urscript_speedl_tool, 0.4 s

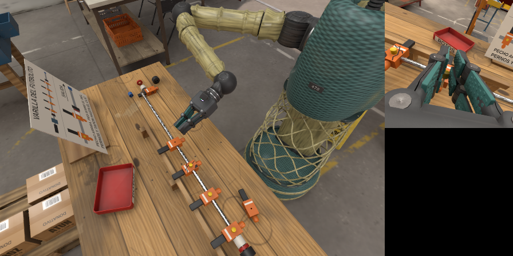R -64 579 451, -71 34 -61, -65 1 76, 11. Base. Camera 734, -4 79 61, 100 4 0

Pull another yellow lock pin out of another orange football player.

speedl(in_tool([-0.040, -0.005, -0.046, -0.01, -0.73, -0.02]), a=5)
rq_move(255)
set_base([0.000, 0.000, 0.000])
